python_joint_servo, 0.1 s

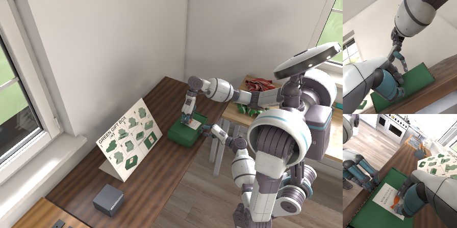R joints 53 25 -37 99 69 -93 -49, 622 -46 94, 0 -8 -100, -11 99 -8, 24, tips 22 35 154, 29 80 154, 6 80 154. L joints 6 12 -49 114 -88 -56 82, 502 -52 47, 81 8 -58, -58 -7 -82, 12, tips 22 -42 153, 30 -74 155, 6 -74 155. Torso joints 516. Base. Camera -60 1040 1361, 44 -57 -69, -79 -62 1
right.servo_j([0.927, 0.437, -0.638, 1.737, 1.201, -1.616, -0.863])
right.gripper.move(0.024)
right.move_thumb(0.022, 0.035, 0.154)
right.move_index(0.029, 0.080, 0.154)
right.move_middle(0.006, 0.080, 0.154)
left.servo_j([0.109, 0.208, -0.863, 1.993, -1.535, -0.986, 1.439])
left.gripper.move(0.012)
left.move_thumb(0.022, -0.042, 0.153)
left.move_index(0.030, -0.074, 0.155)
left.move_middle(0.006, -0.074, 0.155)
torso.move(0.516)
base.move(0.000, 0.000, 0.000)

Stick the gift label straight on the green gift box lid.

right.servo_j([0.918, 0.443, -0.642, 1.751, 1.198, -1.621, -0.854])
right.gripper.move(0.027)
right.move_thumb(0.022, 0.034, 0.154)
right.move_index(0.030, 0.083, 0.155)
right.move_middle(0.006, 0.083, 0.156)
left.servo_j([0.110, 0.208, -0.862, 1.995, -1.535, -0.985, 1.437])
